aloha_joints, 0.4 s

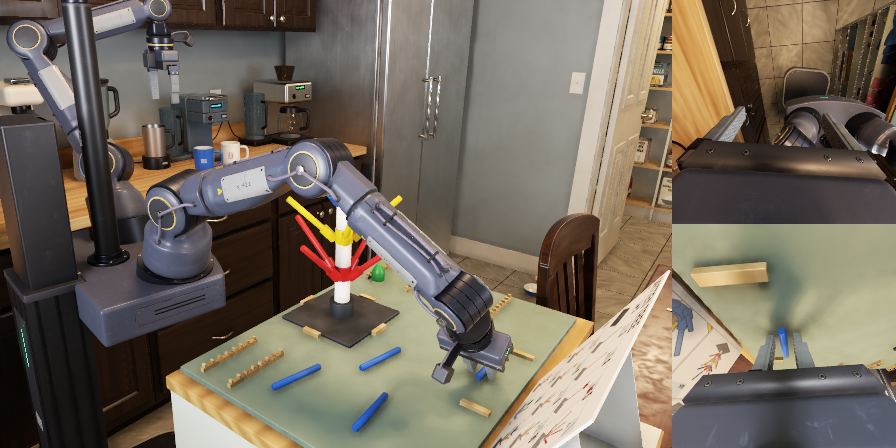R joints 68 51 -15 51 47 65 -108, 340 -743 28, 56 11 -82, -19 98 1, 26. L joints -33 -18 -7 99 -21 107 22, 250 249 408, 0 0 -100, 0 -100 0, 110. Torso joints 585. Base. Camera -404 -1168 580, 64 70 -33, 74 -67 2
[-0.579, -0.310, -0.114, 1.729, -0.362, 1.868, 0.392, 1.00, 1.187, 0.896, -0.260, 0.886, 0.819, 1.137, -1.884, 0.23, 0.585, 0.000, 0.000, 0.000]

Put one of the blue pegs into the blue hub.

[-0.579, -0.310, -0.114, 1.729, -0.362, 1.869, 0.392, 1.00, 1.186, 0.896, -0.261, 0.885, 0.819, 1.138, -1.883, 0.00, 0.585, 0.000, 0.000, 0.000]
